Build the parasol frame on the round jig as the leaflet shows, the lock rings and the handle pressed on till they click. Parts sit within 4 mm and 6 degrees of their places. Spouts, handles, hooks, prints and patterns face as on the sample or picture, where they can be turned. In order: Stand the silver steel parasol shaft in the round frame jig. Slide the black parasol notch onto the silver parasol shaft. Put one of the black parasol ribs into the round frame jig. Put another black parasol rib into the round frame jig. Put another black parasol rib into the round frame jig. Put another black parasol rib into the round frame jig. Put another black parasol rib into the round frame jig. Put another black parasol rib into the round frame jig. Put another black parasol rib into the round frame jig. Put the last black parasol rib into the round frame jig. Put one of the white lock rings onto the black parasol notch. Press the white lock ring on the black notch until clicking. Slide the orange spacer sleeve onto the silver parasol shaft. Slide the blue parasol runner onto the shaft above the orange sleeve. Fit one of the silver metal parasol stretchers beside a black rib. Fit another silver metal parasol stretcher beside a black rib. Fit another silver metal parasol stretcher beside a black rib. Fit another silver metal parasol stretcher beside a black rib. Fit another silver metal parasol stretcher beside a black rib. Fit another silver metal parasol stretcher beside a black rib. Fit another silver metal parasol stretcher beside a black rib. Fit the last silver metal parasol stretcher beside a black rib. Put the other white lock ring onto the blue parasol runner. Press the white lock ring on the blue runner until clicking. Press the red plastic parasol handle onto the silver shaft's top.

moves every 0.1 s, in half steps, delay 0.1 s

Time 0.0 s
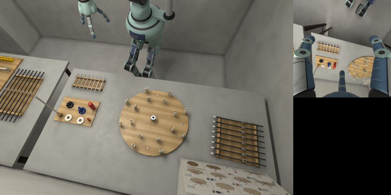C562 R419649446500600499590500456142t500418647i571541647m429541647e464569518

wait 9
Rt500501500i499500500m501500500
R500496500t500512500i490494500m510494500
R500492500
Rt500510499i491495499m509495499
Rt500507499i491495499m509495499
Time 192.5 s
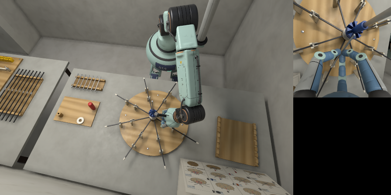C562 R513702325464590524556501583001t500488646i506504646m494504646e527601384

R497508508497498498500
R496512509496498495500
R497516508
R498518503
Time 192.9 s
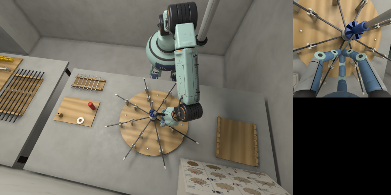C562 R513704327466592521555501584001t500488646i506504646m494504646e526599386

R500514500
R500510500
hold
hold
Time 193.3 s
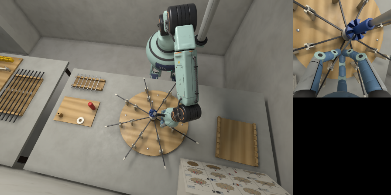C562 R513707327466592521555501584001t500488646i506504646m494504646e526600385

hold
Rt500504498i495497497m505497497
Rt500499500i499500500m501500500
Rt500498500i502501500m498501500
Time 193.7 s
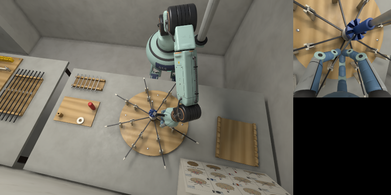C562 R513707327466592521555501584002t500488646i506504646m494504646e526600385

Rt500496500i504502500m496502500
Rt500494500i507504500m493504500
Rm493504500
Rt500499500i505503500
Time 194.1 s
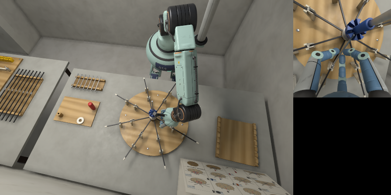C562 R513707327466592521555501584013t500482647i511507646m489507646e526600385

Ri503501500
R505488496
R514468491
R518452496499504502500
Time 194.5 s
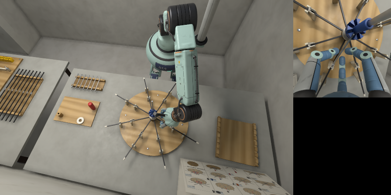C562 R513706327466592521555501584019t500482646i515508646m485509646e526600385

R517446508493512502500
R509450534486530505500
R498456566480550507500
R485464586477562508500
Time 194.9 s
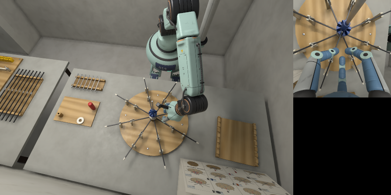C562 R516695329467592520564507577019t500482646i515508646m485509646e527594391

R474470591474568508500
R462476587474572508500
R450482580474574508500
R436486572475574506500
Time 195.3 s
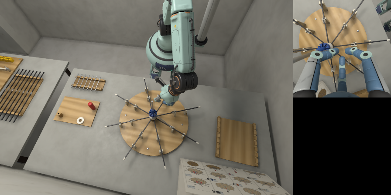C562 R510688350471594517593524527019t500482646i515508646m485509646e523580408

R427490563478572506500
R418494556478572506500
R411500548478570506500
R406504544481568506500
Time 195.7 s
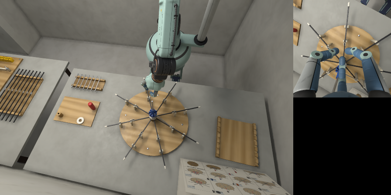C562 R493687364476596514591527470019t500482646i515508646m485509646e519574421

R403506539482568504500
R398508536482568504500
R396510534484566505500
R396512532485564504500
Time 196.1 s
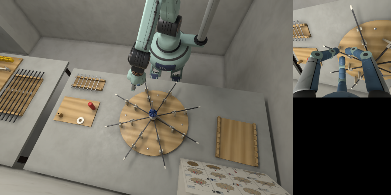C562 R472688372481597511562521425019t500482646i515508646m485509646e514572425

R394514530485566504500
R391518531485566504500
R394518530486564502500
R394518530488566503500
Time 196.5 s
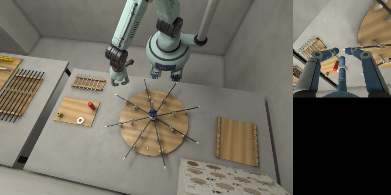C562 R449692379485598509518511402019t500482646i515508646m485509646e506575423

R393520529489566502500
R394522530489564502500
R396522532489566502500
R395522533489568502500
